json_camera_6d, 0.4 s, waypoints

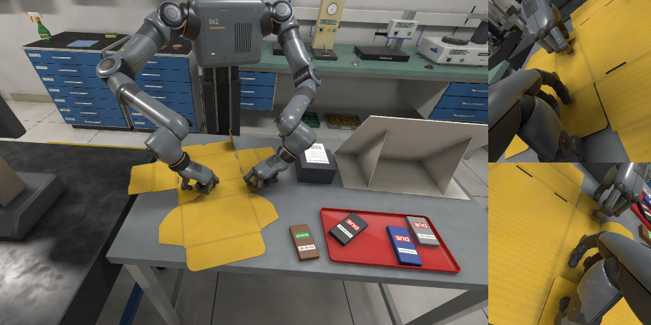R -150 93 760, -16 75 64, 98 7 17, 27, tips 16 16 108, 27 75 109, 6 44 75, -13 40 67. L 58 81 787, -10 77 63, 90 -20 39, 30, tips 17 -14 108, 27 -77 109, 6 -44 75, -13 -41 67. Base. Camera 584, 3 -75 -66
{"right": {"position": [-0.150, 0.093, 0.760], "rotation": [-0.081, -0.654, 0.752, 0.984, 0.070, 0.166], "gripper": 0.027, "thumb": [0.016, 0.016, 0.108], "index": [0.027, 0.075, 0.109], "middle": [0.006, 0.044, 0.075], "ring": [-0.013, 0.040, 0.067]}, "left": {"position": [0.058, 0.081, 0.787], "rotation": [-0.424, -0.608, 0.672, 0.900, -0.201, 0.386], "gripper": 0.030, "thumb": [0.017, -0.014, 0.108], "index": [0.027, -0.077, 0.109], "middle": [0.006, -0.044, 0.075], "ring": [-0.013, -0.041, 0.067]}, "base": [0.000, 0.000, 0.000]}

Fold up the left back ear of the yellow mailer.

{"right": {"position": [-0.154, 0.104, 0.771], "rotation": [-0.082, -0.660, 0.747, 0.981, 0.078, 0.176], "gripper": 0.032, "thumb": [0.017, 0.017, 0.108], "index": [0.028, 0.084, 0.113], "middle": [0.006, 0.044, 0.075], "ring": [-0.013, 0.040, 0.067]}, "left": {"position": [0.047, 0.066, 0.767], "rotation": [-0.417, -0.614, 0.670, 0.871, -0.058, 0.488], "gripper": 0.017, "thumb": [0.017, -0.017, 0.107], "index": [0.027, -0.077, 0.109], "middle": [0.006, -0.044, 0.074], "ring": [-0.013, -0.041, 0.067]}, "base": [0.000, 0.000, 0.000]}
